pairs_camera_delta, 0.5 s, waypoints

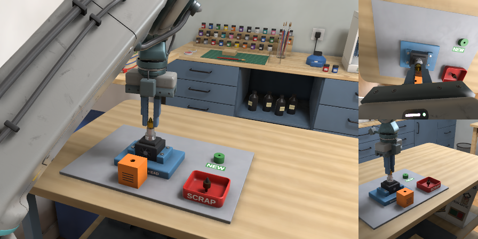R -69 3 757, -6 91 41, 99 11 -11, 15. Camera 1239, 4 -91 -41

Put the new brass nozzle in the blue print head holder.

position x=+0 y=+1 z=+0 rotation rx=-3.7 ry=+62.3 rz=+27.5 grip=-15
